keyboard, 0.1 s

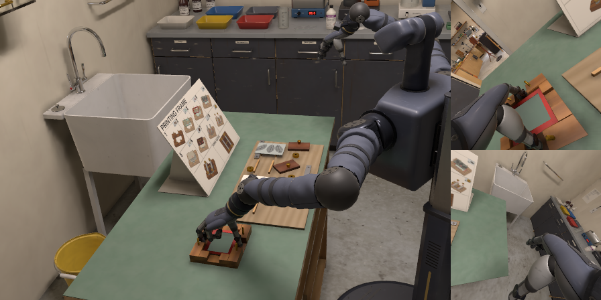R 364 673 1831, 0 100 0, -66 0 76, 96, tips 15 -12 123, 21 106 124, 4 106 125, -13 107 122, -28 104 102. L -91 944 1115, 0 100 -2, 97 -1 -26, 95, tips 14 8 124, 24 -102 125, 7 -102 125, -10 -40 63, -22 -40 57. Base. Camera 966, -4 50 87, 100 8 0

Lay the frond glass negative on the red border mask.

L> r2 ring 0 0 1
